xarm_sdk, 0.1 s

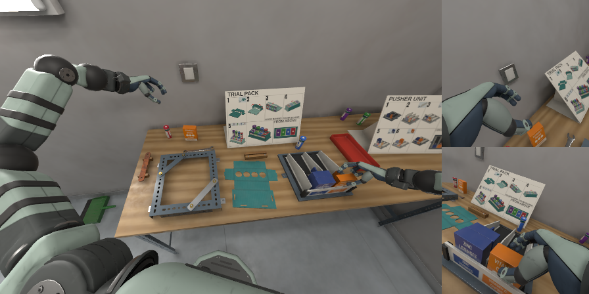R 532 -399 113, -12 50 -86, 94 34 7, 42, tips 13 12 104, 20 65 106, 5 67 105, -8 34 53. L 583 363 338, 21 -54 -82, -98 -6 -21, 39, tips 12 -14 105, 20 -65 105, 5 -66 105, -8 -34 55. Base. Camera 130 18 637, 64 15 -75, 23 -97 0
right.set_servo_cartesian([532.4, -398.5, 112.9, 175.5, -30.8, 112.1])
right.set_gripper_position(440)
right.move_thumb(13.1, 11.9, 104.2)
right.move_index(20.2, 65.1, 105.6)
right.move_middle(5.5, 67.3, 104.9)
right.move_ring(-8.5, 34.3, 53.3)
left.set_servo_cartesian([582.5, 363.0, 338.5, -165.6, -32.6, -94.5])
left.set_gripper_position(411)
left.move_thumb(12.3, -13.7, 104.5)
left.move_index(20.3, -65.0, 105.3)
left.move_middle(5.1, -65.5, 105.4)
left.move_ring(-8.3, -33.8, 55.4)
base.move(0.0, 0.0, 0.0)

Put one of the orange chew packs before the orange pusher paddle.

right.set_servo_cartesian([532.7, -399.1, 120.2, 175.5, -30.8, 112.1])
right.set_gripper_position(419)
right.move_thumb(13.1, 12.7, 104.3)
right.move_index(20.2, 65.3, 105.6)
right.move_middle(5.7, 66.3, 104.9)
right.move_ring(-8.5, 33.8, 55.7)
left.set_servo_cartesian([582.5, 362.8, 338.6, -165.6, -32.7, -94.6])
left.set_gripper_position(410)
left.move_thumb(12.2, -13.8, 104.5)
left.move_index(20.2, -64.4, 105.3)
left.move_middle(5.3, -66.2, 105.7)
left.move_ring(-8.2, -33.7, 55.1)
base.move(0.0, 0.1, 0.0)
